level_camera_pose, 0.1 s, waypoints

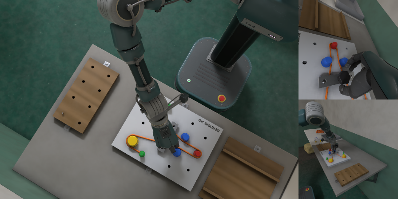R 67 1108 64, 0 100 -1, 42 -1 -91, 45, tips 15 16 125, 24 77 126, 6 77 125, -10 40 66, -21 39 60. Base. Camera 1184, 0 98 18, 100 0 0
R517777266500600499542499409045t500500500i500500500m500500500r500500500l500500500 B500500500

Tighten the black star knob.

R517777266500600499551499414045i500501500l500500499 B500499500
